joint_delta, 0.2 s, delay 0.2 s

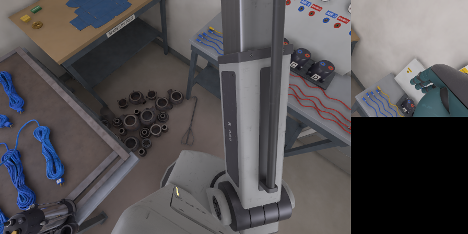R joints -38 130 316 -22 -98 28, 647 391 1505, 0 0 -100, 100 0 0, 93, tips 15 -10 122, 21 103 119, 4 105 123, -13 105 119, -28 101 98. Torso joints 699. Base. Head 26 68. Camera 5 198 1653, 34 16 -93, 44 -90 0

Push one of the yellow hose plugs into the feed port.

R516434482511566512500
